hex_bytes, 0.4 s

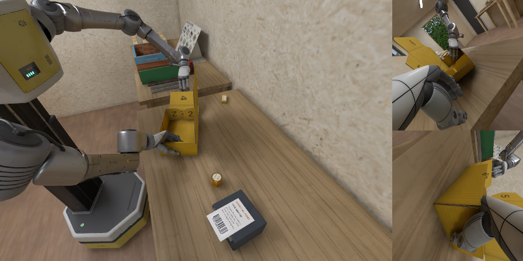R -112 585 519, 71 70 -9, 7 7 100, 3, tips 17 42 133, 25 62 134, 5 62 134, -12 62 131. L -101 549 964, 10 96 -26, 2 26 97, 30, tips 15 -27 134, 25 -74 135, 6 -74 135, -11 -75 132. Base. Camera 614, -4 67 74, 100 6 0

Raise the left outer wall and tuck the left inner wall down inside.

800800800800800800FFF80080080080080080080080080080080080081F7D08F17FF7B37FFB42800800800800800800800800800800800800800800800
